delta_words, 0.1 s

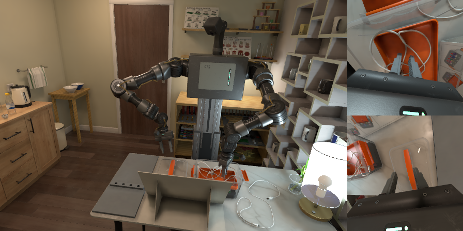R -19 665 1122, 22 93 -28, -95 27 14, 44. L 321 735 998, 1 100 0, -56 0 -83, 20. Base. Camera 838, 1 36 93, 100 -3 0

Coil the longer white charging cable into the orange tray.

R right 0 L down 15 tipaway 0 B500500500
